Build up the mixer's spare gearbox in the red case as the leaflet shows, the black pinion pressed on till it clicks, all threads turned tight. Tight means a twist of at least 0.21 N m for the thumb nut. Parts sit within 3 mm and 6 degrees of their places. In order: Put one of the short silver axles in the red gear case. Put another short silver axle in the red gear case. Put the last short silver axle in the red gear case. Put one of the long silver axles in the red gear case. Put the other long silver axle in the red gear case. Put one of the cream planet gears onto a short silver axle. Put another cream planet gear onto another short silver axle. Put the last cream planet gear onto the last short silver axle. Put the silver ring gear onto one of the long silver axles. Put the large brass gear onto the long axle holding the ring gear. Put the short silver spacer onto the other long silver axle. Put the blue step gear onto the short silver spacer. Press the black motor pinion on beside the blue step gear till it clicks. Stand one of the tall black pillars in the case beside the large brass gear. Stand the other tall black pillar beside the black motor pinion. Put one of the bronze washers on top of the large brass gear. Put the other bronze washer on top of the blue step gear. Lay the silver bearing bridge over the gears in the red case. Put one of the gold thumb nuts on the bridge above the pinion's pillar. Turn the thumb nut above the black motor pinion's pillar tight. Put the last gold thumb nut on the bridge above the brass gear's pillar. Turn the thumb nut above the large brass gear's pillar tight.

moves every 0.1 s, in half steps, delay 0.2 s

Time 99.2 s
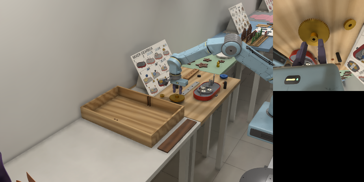C527 R553700627500600500420500560031e621617597

R502528499
R502522499
R500514500
R500506500
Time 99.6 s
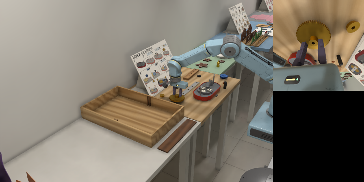C527 R553706628500600500420500560031e620619597

hold
hold
R500500500501500502480
hold
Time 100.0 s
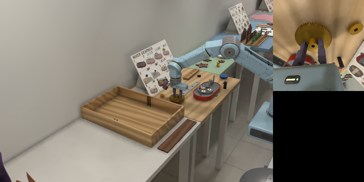C527 R553707628500600500420500560031e619620597

hold
hold
hold
hold
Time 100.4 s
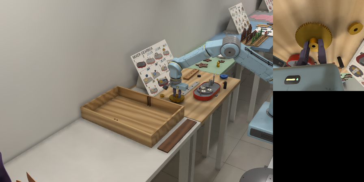C527 R553707627499600500420499560023e620619597

hold
hold
R500484500
R503466501
R508438502
